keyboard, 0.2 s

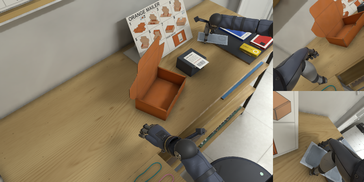R 430 985 1280, -4 100 2, 24 -1 97, 91, tips 15 -6 124, 24 99 126, 6 102 126, -10 40 66, -22 39 60. L 72 890 497, -15 97 20, 60 25 -76, 84, tips 15 3 124, 21 -96 125, 4 -96 125, -13 -97 122, -28 -96 107. Base. Camera 1855, 0 76 65, 100 0 0

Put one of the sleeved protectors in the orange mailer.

R> x3 thumb 0 -4 0 index 0 4 0 middle 0 -3 0
